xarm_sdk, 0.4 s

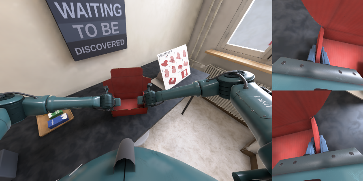R 536 -100 26, 61 2 -79, 2 -100 -1, 15. L 531 112 25, 60 2 -80, 1 -100 -1, 14. Base. Camera 113 -7 517, 74 -6 -67, -9 -100 0
right.set_servo_cartesian([536.3, -99.7, 25.5, -179.2, -37.7, 0.8])
right.set_gripper_position(117)
left.set_servo_cartesian([531.4, 112.3, 24.5, -178.9, -37.0, 0.0])
left.set_gripper_position(110)
base.move(0.0, 0.0, 0.0)

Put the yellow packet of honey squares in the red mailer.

right.set_servo_cartesian([535.5, -100.3, 27.0, -179.6, -38.0, 0.5])
right.set_gripper_position(186)
left.set_servo_cartesian([529.8, 111.5, 25.7, -178.8, -36.3, -0.5])
left.set_gripper_position(186)
base.move(0.0, -0.1, 0.0)
